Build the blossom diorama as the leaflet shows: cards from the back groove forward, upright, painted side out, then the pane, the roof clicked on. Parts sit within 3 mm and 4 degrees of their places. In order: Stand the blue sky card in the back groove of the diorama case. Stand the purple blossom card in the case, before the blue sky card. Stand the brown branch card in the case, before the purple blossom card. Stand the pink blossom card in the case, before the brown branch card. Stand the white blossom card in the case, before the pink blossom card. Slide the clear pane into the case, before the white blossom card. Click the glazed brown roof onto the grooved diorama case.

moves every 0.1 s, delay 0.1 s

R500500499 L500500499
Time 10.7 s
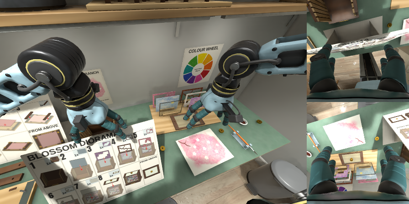C545 R548582309500600500400500490112t519434631i519566631m481566631r481434631e599502257 L461577293500600500600500510112t519566631i519434631m481434631r481566631e393552277 E494545

L498497499
L495492499e496494496
R500499499 L484488500e488487486
L471486502e477484473
L459489503e472483462
L452493503e471487456
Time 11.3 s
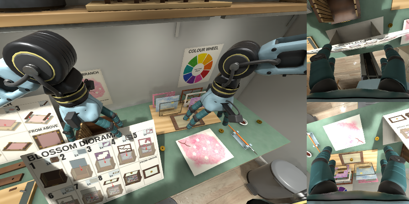C545 R548582309500600500400500490112t519434631i519566631m481566631r481434631e599502257 L455573294500600500600500510112t519566631i519434631m481434631r481566631e387548269 E494545

L456496502e476490459
L466498502e483495469
L479499501e490498481
Le496499492
hold
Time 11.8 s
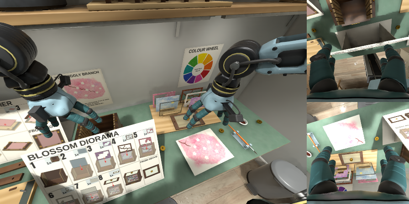C545 R548581309500600500400500490112t519434631i519566631m481566631r481434631e600502258 L440572296501600500600499510112t519566631i519434631m481434631r481566631e380545257 E494545

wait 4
L500499498
hold
hold
hold
R502499500
R507496503502500500500
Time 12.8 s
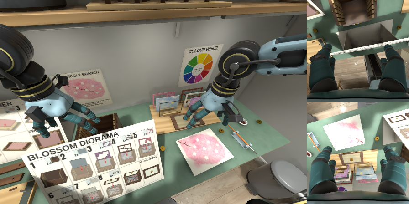C545 R548582309500600500400500490112t519434631i519566631m481566631r481434631e599502258 L440572295500600500600500510112t519566631i519434631m481434631r481566631e380545257 E494545

R517491509504500501500
R530486516506500501500e514507483
R544481521509500502500e520511476
R558478523510500502500e525516470
R570477522511499502500e530524466
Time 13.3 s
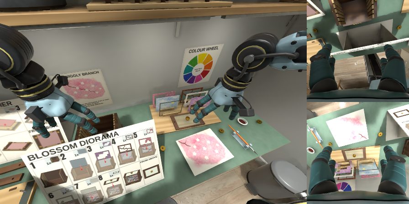C545 R558577315497600507401498490112t519434631i519566631m481566631r481434631e607506250 L440572295500600500600500510112t519566631i519434631m481434631r481566631e380545257 E494545

R580482518511497502500
R584491513510495502500
R584503508508492502500e532549474
R578517505505488502500e530556483
R567531504503484501500e527561494
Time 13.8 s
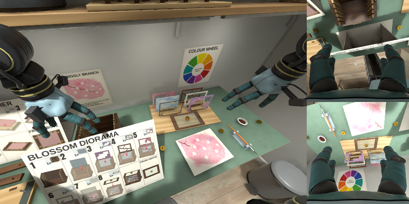C545 R591572322490597521402494483112t519434631i519566631m481566631r481434631e621524237 L440572295500600500600500510112t519566631i519434631m481434631r481566631e380545257 E494545

R552542505500479500500e522561505
R536549508498474498500e516557517
R521551512497470495500e511553527
R510548516496467493500e507546534
R502541518495466491500e502535538
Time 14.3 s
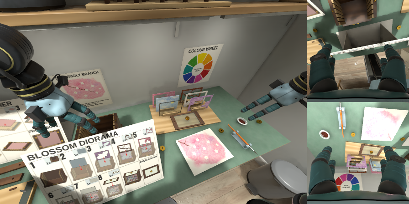C545 R609590326483597516413493451112t519434631i519566631m481566631r481434631e627548243 L440572296500600500600500510112t519566631i519434631m481434631r481566631e380545257 E494545

R497533519495466489500
R496525518495469488500
R496517517496472488500e494512535
R497510515496477489500
R499505511497482491500
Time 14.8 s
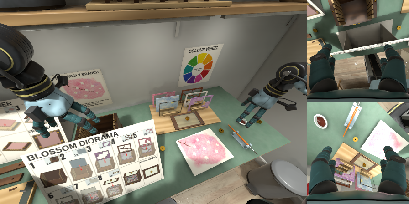C545 R609602333493600503443498418112t519434631i519566631m481566631r481434631e625555257 L440572295500600500600500510112t519566631i519434631m481434631r481566631e380545257 E494545

R500502507498488493500e496497515 Le501500500
Re498494508 Le501500501
R500499501
R500499499500499499500
hold
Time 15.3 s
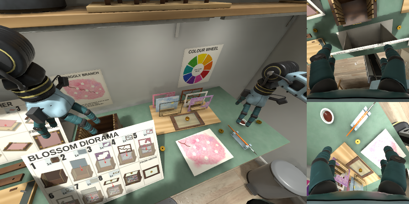C545 R610604336500600500455500411112t519434631i519566631m481566631r481434631e624555261 L440573295500600500600500510112t519566631i519434631m481434631r481566631e380545257 E494545

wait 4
R499499498
hold
R499499498
hold
hold
B500500501
B500498507
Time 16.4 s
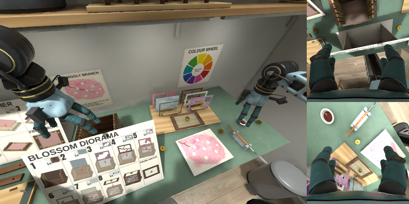C545 R610604336500600500455500411112t519434631i519566631m481566631r481434631e624555261 L440573295500600500600500510112t519566631i519434631m481434631r481566631e380545257 E494545

B500496519
B499493531
B499490543
B499487553
B499485561
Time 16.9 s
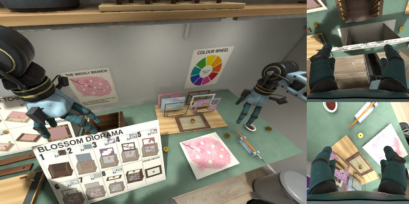C545 R606604340500600500459500409112t519434631i519566631m481566631r481434631e624555268 L438573293500600500599500514112t519566631i519434631m481434631r481566631e380545249 E494545

B499484568
B499483573
R499499499 B499483575
B500483575
B500483573
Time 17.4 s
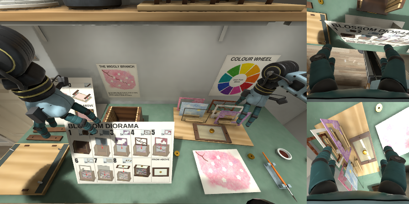C545 R604604342500600500461500408112t519434631i519566631m481566631r481434631e623555272 L437573292500600500599500516112t519566631i519434631m481434631r481566631e379545246 E494545

B499483569
B499485564
B499487556
B499489546
B499492535
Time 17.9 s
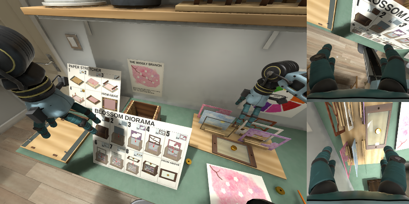C545 R606604340500600500459500409112t519434631i519566631m481566631r481434631e623555267 L438573293500600500599500514112t519566631i519434631m481434631r481566631e379545250 E494545

B500495523
B500498510
hold
hold
E499500
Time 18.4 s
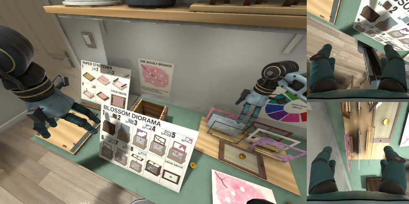C545 R609604336500600500455500411112t519434631i519566631m481566631r481434631e624555261 L440573295500600500600500510112t519566631i519434631m481434631r481566631e380545257 E494545

E486503
E459508
E427514
E405519
E402520
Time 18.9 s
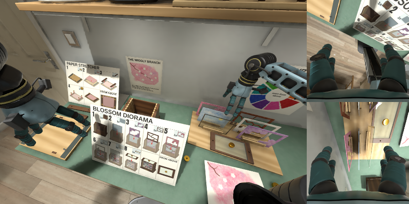C545 R599599347500600500464500407112t519434631i519566631m481566631r481434631e621550274 L434568290500600500598500519112t519566631i519434631m481434631r481566631e378541246 E486546

E420516
E451510
hold
hold
hold
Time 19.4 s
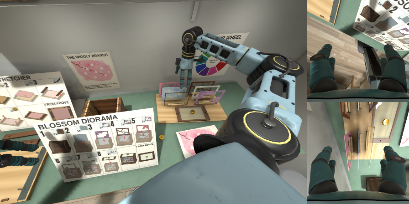C551 R541600380500600500507500400112t519434631i519566631m481566631r481434631e592551323 L415569259500600500581500559112t519566631i519434631m481434631r481566631e383542195 E464551

hold
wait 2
R500501498t500508500i500492500m500492500r500508500
R500504498t500512500i500488500m500488500r500512500
R499506498t500511500i500489500m500489500r500511500
R499507498t500511500i500489500m500489500r500511500
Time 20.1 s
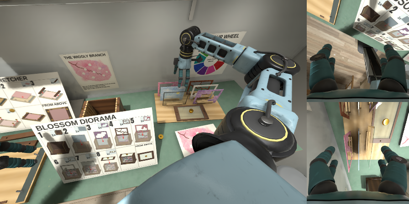C551 R538601381500600500509500400095t519445631i519556632m481556632r481444632e590551325 L415569258500600500580500561112t519566631i519434631m481434631r481566631e384542193 E464551

R499507497t500511500i500489500m500489500r500511500
R499507497t500511500i500489500m500489500r500511500
R500507497t500511500i500490500m500490500r500510500
R500507497t500511500i500489500m500490500r500510500
R499507497t500511500i500489500m500489500r500511500
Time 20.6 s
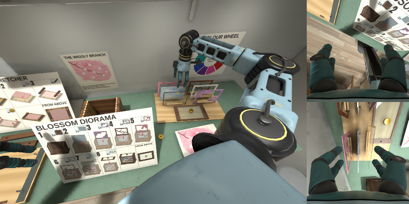C551 R538605380500600500509500400065t519461631i519542632m481542632r481458632e591552324 L415569258500600500580500561112t519566631i519434631m481434631r481566631e384542193 E464551

R499507498t500512500i500489500m500489500r500511500
R499507498t500512500i500489500m500489500r500511500
R499507498t500513499i500488499m500488499r500512499
R499508497t500506499i500487499m500487499r500513499
R500510497t500505500i500494500m500494500r500506500
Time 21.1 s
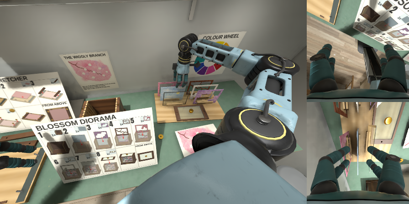C551 R538608380500600500509500400031t519478631i519525631m481526631r481474631e591552324 L415569258500600500580500561112t519566631i519434631m481434631r481566631e384542193 E464551

R500513497i500495500m500495500r500505500
R500516498t500503499i500496499m500496499r500504499
R500516498t500509497i500486496m500486496r500514496
R500514499t500503499i500496499m500496499r500504499
R500509499t500506499i500491498m500491498r500509498
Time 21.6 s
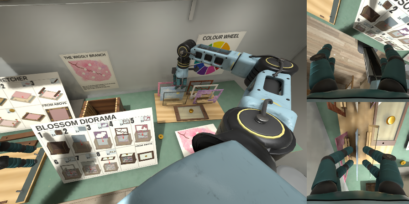C551 R538614379500600500509500400013t519485629i519514629m481515629r481485629e591553324 L415569258500600500580500561112t519566631i519434631m481434631r481566631e384542193 E464551

Rt500495502i500505502m500505502r500495502
hold
hold
hold
hold
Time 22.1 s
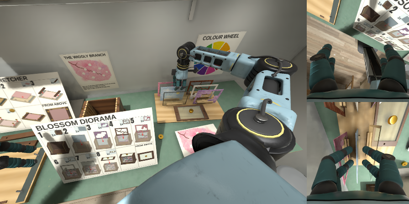C551 R538616379500600500509500400022t519481631i519519631m481519631r481481631e591553324 L415569258500600500580500561112t519566631i519434631m481434631r481566631e384542193 E464551

hold
hold
R499499499
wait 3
Rt500505500i500495500m500495500r500505500
hold
Rt500505500i500495500m500495500r500505500
Rt500505500i500495500m500495500r500505500
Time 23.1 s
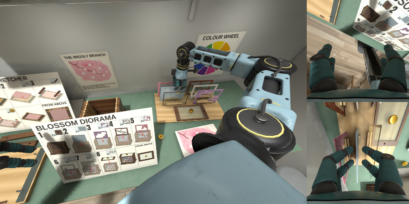C551 R537616379500600500509500400015t519485631i519515631m481516631r481484631e591553324 L415569258500600500580500561112t519566631i519434631m481434631r481566631e384542193 E464551

Rt500505500i500495500m500495500r500505500
Rt500505500i500495500m500495500r500505500
Rt500505500i500495500m500495500r500505500
Rt500505500i500495500m500495500r500505500
Rt500505500i500495500m500495500r500505500
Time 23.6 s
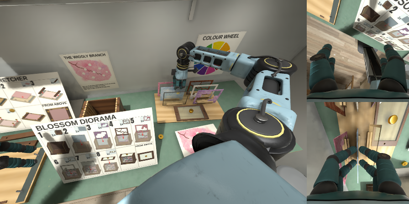C551 R537616379500600500509500400001t519492631i519509631m481509631r481491631e591553324 L415569258500600500580500561112t519566631i519434631m481434631r481566631e384542193 E464551

Rt500505497i500492496m500492496r500508496
R500499499t500516491i500476486m500476486r500523486
R500493499t500524483i500464472m500464472r500535473
R500484499t500526481i500462468m500462468r500537469
R500470499t500525482m500463469
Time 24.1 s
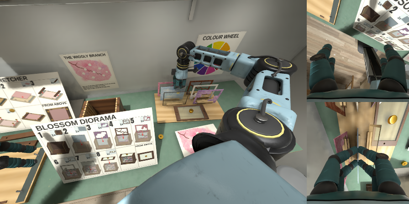C551 R537614379500600500509500400000t519495630i519506630m481506630r481494630e591553324 L415569258500600500580500561112t519566631i519434631m481434631r481566631e384542193 E464551

R500458499t500525483i500463469r500536470
R500446499
R500438499
R500437499
R500441499
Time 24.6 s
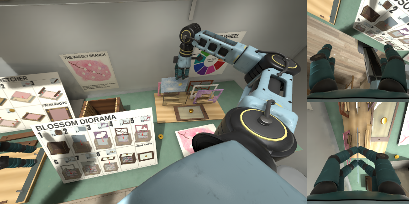C551 R537592379500600500509500400000t519495629i519506630m481506630r481495630e590551325 L415569258500600500580500561112t519566631i519434631m481434631r481566631e384542193 E464551

R500453498
R500466498
R500480499
hold
R500496499
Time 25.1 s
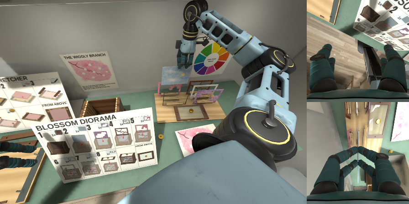C551 R537579379500600500509500400000t519495629i519506630m481506630r481495630e587549327 L415569258500600500580500560112t519566631i519434631m481434631r481566631e384542193 E464551

hold
hold
hold
R495499497
R487499495
R474499490
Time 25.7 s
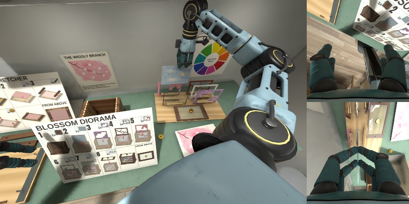C551 R536579379500600500509500400000t519495629i519506630m481506630r481495630e587549328 L415569258500600500580500561112t519566631i519434631m481434631r481566631e384542193 E464551

R462499487500499500500t500524484e484496510
R450500482500498500500e476496516
R441499479
R435499477499498501500
R432499477499498501500
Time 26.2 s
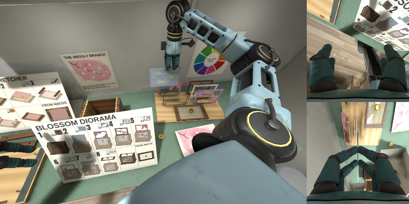C551 R518578373501600500510500401000t519495629i519506630m481506630r481495630e580548332 L415569258500600500580500561112t519566631i519434631m481434631r481566631e384542194 E464551

R432500477499498501500
R432500477499498501500
R432499476499497501500
R432499476e447488510
R432499476500498501500e446486506
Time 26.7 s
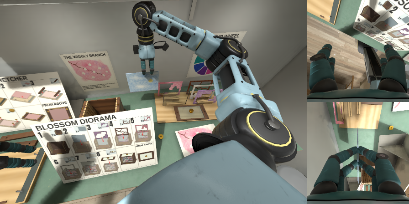C551 R487578362501600498514498401000t519495629i519506630m481506630r481495630e556546340 L415569257500600500580500561112t519566631i519434631m481434631r481566631e384541193 E464551

R433499477500498501500
R433499477500498501500
R433500477500498501500
R433500477500498501500
R434501478
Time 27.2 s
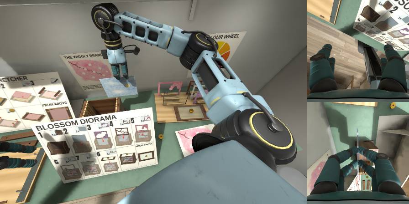C551 R459579353501600497517497401000t519495629i519506630m481506630r481495630e531542339 L415569257500600500580500561112t519566631i519434631m481434631r481566631e384541193 E464551

R440501479
R448501482
R461501486
R474501491
R487500495
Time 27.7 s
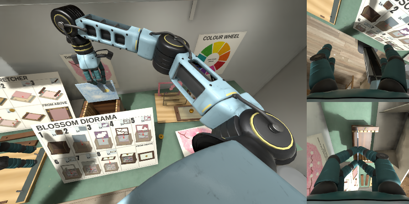C551 R439579346501600497517497402000t519495629i519506630m481506630r481495630e513541332 L415569257500600500580500561112t519566631i519434631m481434631r481566631e385541193 E464551

R495500498t500524485i500463468m500463469
hold
hold
R502499500500500501500
hold
hold
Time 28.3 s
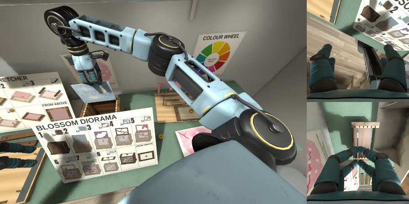C551 R436579345500600497517498402000t519495629i519506630m481506630r481495630e510541330 L415569257500600500580500561112t519566631i519434631m481434631r481566631e384542193 E464551

hold
hold
hold
R503500500
hold
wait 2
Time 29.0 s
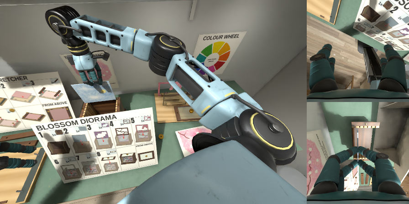C551 R437579345500600497517498402000t519495629i519506630m481506630r481495630e510541330 L415569257500600500580500561112t519566631i519434631m481434631r481566631e385542193 E464551

hold
R502500500
R502500502
R503501503
R503502504500501500500t500523486m500463468
R503504503
R503505502
